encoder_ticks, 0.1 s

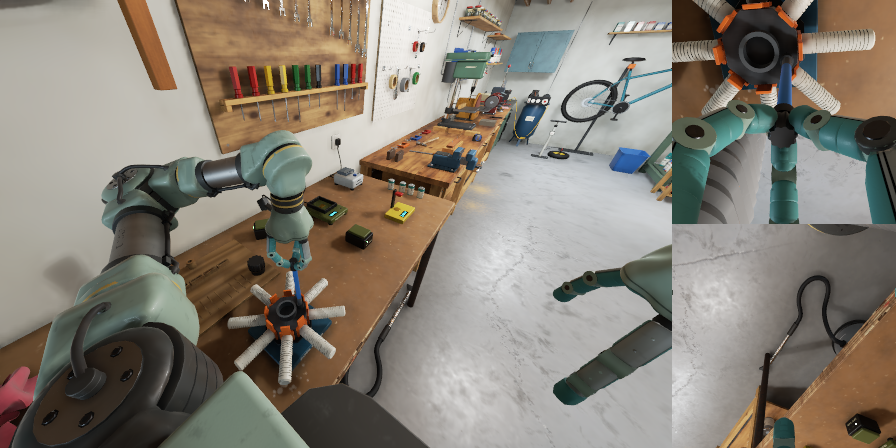R joints 109 31 -72 117 -111 134 133, 365 -115 374, 0 0 -100, 0 100 0, 142, tips 0 -82 147, 71 41 147, -71 41 147. L joints 96 75 -76 133 -125 134 35, 321 355 260, -3 3 -100, 90 43 -1, 10, tips 0 12 145, 12 -7 146, -11 -7 146. Torso joints 451. Base. Head 38 36. Camera 95 55 632, 64 50 -59, 61 -79 0
3292,2403,1224,3380,782,3571,3562,142,0,-82,147,71,41,147,-71,41,147,3137,2902,1188,3557,627,3575,2451,10,0,12,145,12,-7,146,-11,-7,146,451,0,0,2048,2479,2458

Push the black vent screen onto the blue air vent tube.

3292,2402,1224,3379,782,3571,3561,142,0,-82,147,71,41,147,-71,41,147,3123,2902,1183,3556,626,3565,2456,37,0,-19,122,-27,14,107,26,16,107,451,0,0,2048,2478,2458
